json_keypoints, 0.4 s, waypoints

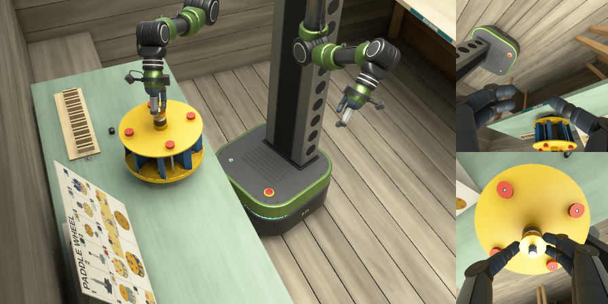R 652 117 235, -1 1 -100, -68 -73 0, 34, tips 0 -26 145, 12 25 146, -12 26 147. L 234 479 202, 18 -30 -94, 87 50 1, 45, tips 0 32 129, 12 -30 130, -12 -31 131. Base. Camera 1231 1142 1230, -45 -54 -71, -77 64 -1
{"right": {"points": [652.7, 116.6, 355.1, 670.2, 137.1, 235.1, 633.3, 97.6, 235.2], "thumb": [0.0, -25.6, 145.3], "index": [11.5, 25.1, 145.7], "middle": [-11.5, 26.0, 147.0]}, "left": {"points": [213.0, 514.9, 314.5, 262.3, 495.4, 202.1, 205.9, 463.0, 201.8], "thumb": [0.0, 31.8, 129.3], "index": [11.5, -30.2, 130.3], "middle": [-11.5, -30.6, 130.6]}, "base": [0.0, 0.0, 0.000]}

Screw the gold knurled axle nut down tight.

{"right": {"points": [651.2, 118.6, 356.5, 646.6, 150.0, 236.4, 655.0, 86.2, 236.6], "thumb": [0.0, -31.1, 145.3], "index": [11.5, 29.3, 145.8], "middle": [-11.5, 31.4, 146.8]}, "left": {"points": [213.2, 515.0, 314.4, 262.8, 495.6, 202.0, 205.9, 463.0, 201.6], "thumb": [0.0, 32.8, 129.5], "index": [11.5, -30.0, 130.2], "middle": [-11.5, -30.9, 130.7]}, "base": [-0.2, 0.1, 0.000]}
